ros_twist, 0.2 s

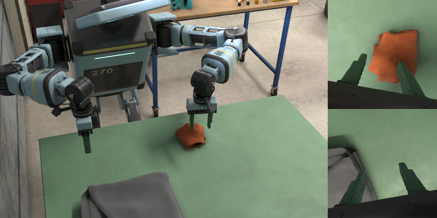R 598 -194 164, 9 -1 -100, -99 6 -9, 61. L 512 260 71, 1 0 -100, -21 -98 0, 58. Base. Camera 1702 -267 1091, -77 24 -59, 30 95 0

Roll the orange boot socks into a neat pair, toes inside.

right_twist: {linear: {x: 0.000, y: 0.000, z: 0.000}, angular: {x: 0.00, y: 0.00, z: 0.00}}
right_gripper: {position: 0.061}
left_twist: {linear: {x: -0.002, y: -0.004, z: -0.036}, angular: {x: 0.04, y: -0.01, z: 0.00}}
left_gripper: {position: 0.058}
cmd_vel: {linear: {x: 0.000, y: 0.000}, angular: {z: 0.00}}
